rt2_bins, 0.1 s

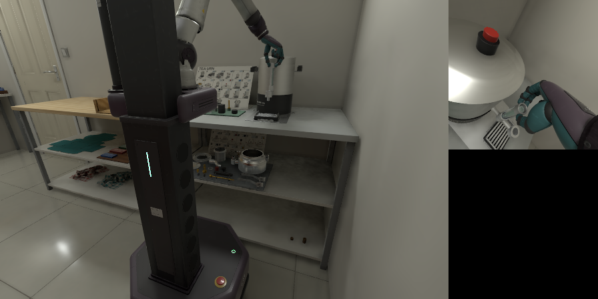R 559 -228 1050, 0 1 -100, 29 -96 -1, 18, tips 14 31 123, 24 64 125, 7 64 124, -10 40 61, -21 40 56. Base. Camera -598 -419 1044, 86 35 -37, 37 -93 -2

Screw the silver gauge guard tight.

0 128 128 128 128 127 86 246 128 128 128 128 128 128 128 128 128 128 128 128 128 128 128 128 128 128
